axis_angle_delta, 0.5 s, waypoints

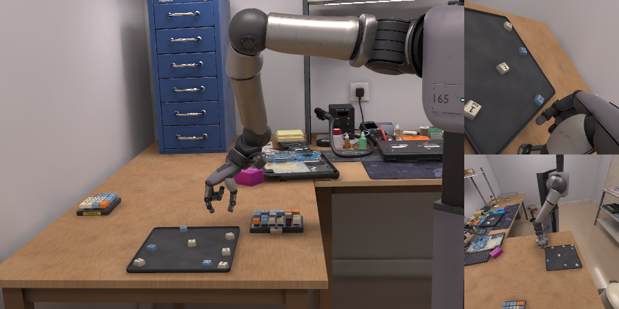R 232 -523 56, -1 0 -100, 79 -61 -1, 19, tips 13 18 105, 13 61 105, 5 37 62, -8 34 55. Base. Camera 1040 461 464, -64 -74 -21, -75 66 -5

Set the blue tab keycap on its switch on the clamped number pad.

position: 7.6 -5.7 -2.3; rotation: -0.06 -0.05 1.00 6.8; gripper: 1.9; thumb: 0.0 0.0 0.0; index: -0.1 0.0 0.0; middle: 0.0 0.0 0.0; ring: 0.0 0.0 -0.1
base: 0.0 0.0 0.0
